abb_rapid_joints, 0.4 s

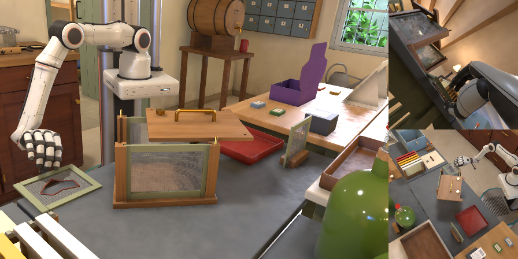R joints 66 78 78 -33 -114 40, 574 -462 752, 91 -9 -41, 42 34 85, 45, tips 22 30 176, 30 96 178, 5 96 178, -18 97 173, -40 100 155. Torso joints 496. Base. Camera 1535 -537 1282, -79 48 -38, 49 87 8
MoveAbsJ [65.7,78.4,78.3,-33.3,-114.1,39.7], vmax, fine, tool0;
g_MoveTo 44.7;
Set_thumb [21.6,29.9,176.3];
Set_index [29.7,96.0,178.3];
Set_middle [5.4,95.9,177.7];
Set_ring [-17.7,96.8,172.6];
Set_little [-39.5,99.9,155.3];
Set_torso [495.5];
Set_base [0.0,0.0,0.0];

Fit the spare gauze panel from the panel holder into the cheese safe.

MoveAbsJ [67.7,81.4,75.6,-34.4,-115.2,40.1], vmax, fine, tool0;
g_MoveTo 42.5;
Set_thumb [21.5,34.8,176.3];
Set_index [29.7,97.2,178.3];
Set_middle [5.4,97.1,177.7];
Set_ring [-17.7,97.8,172.6];
Set_little [-39.5,101.2,155.2];
